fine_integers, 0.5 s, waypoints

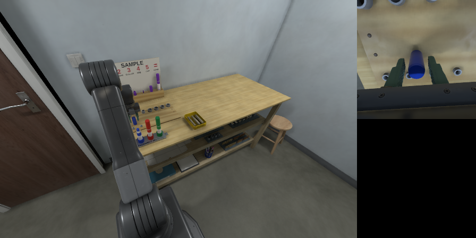R 669 -77 869, 0 0 -100, -2 -100 0, 41. Base. Camera -92 -39 1471, 67 -35 -65, -46 -89 0
66850,-7687,86943,31402,-294,-17,4098,0,0,0

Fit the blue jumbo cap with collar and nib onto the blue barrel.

66841,-7683,87902,31407,-295,0,98,-1,6,0
